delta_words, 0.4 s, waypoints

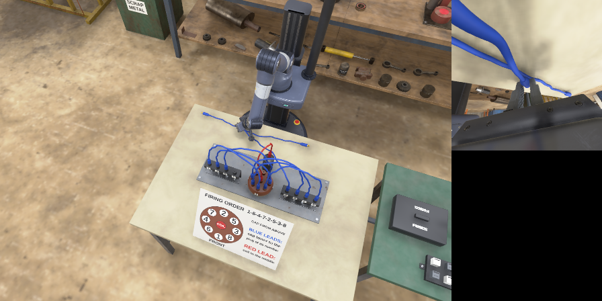R 39 1507 1015, -31 81 49, -84 0 -54, 15. Base. Camera 1529, -3 87 49, 100 3 0

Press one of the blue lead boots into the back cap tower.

R right 12 up 28 near 7 tipnear 3 ccw 2 tipright 2 close 15 B500500500
